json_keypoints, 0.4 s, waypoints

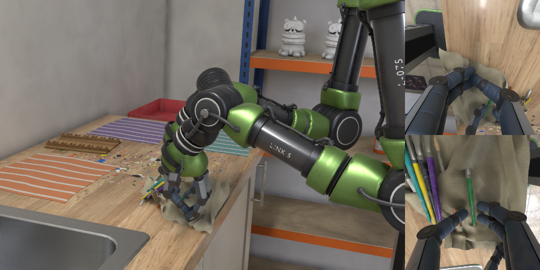R 403 36 937, -3 0 -100, -100 2 2, 14, tips 0 -16 145, 12 15 147, -12 14 146. L 354 136 937, -5 -19 -98, 100 0 -5, 0, tips 0 3 143, 12 -3 146, -12 -4 146. Base. Camera 86 950 1330, 28 -92 -27, -95 -30 5
{"right": {"points": [405.9, 36.1, 1057.4, 419.8, 35.4, 937.0, 386.0, 36.1, 937.9], "thumb": [0.0, -16.1, 145.5], "index": [11.5, 15.3, 146.9], "middle": [-11.5, 14.4, 146.3]}, "left": {"points": [360.5, 159.7, 1054.3, 364.1, 136.3, 936.2, 344.2, 136.4, 937.3], "thumb": [0.0, 3.0, 143.2], "index": [11.5, -3.1, 146.3], "middle": [-11.5, -3.5, 146.0]}, "base": [0.0, 0.0, 0.000]}

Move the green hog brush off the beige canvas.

{"right": {"points": [405.8, 35.9, 1048.2, 420.2, 35.5, 927.8, 385.8, 36.2, 928.6], "thumb": [0.0, -16.4, 145.5], "index": [11.5, 15.6, 146.2], "middle": [-11.5, 14.8, 146.4]}, "left": {"points": [361.9, 164.3, 1054.0, 366.2, 138.2, 936.6, 346.2, 138.2, 937.6], "thumb": [0.0, 4.8, 144.0], "index": [11.5, -3.3, 146.5], "middle": [-11.5, -3.9, 146.2]}}
